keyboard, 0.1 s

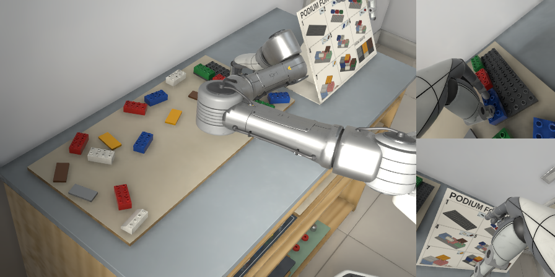R 493 679 1387, 0 100 0, -54 0 84, 104, tips 9 -10 133, 25 112 135, 7 113 135, -11 113 131. L 192 926 1293, -1 100 1, 76 1 -65, 6, tips 16 -34 134, 17 -66 135, 7 -47 81, -11 -44 71. Base. Camera 979, 6 66 75, 100 -9 0

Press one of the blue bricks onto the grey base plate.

L> z3
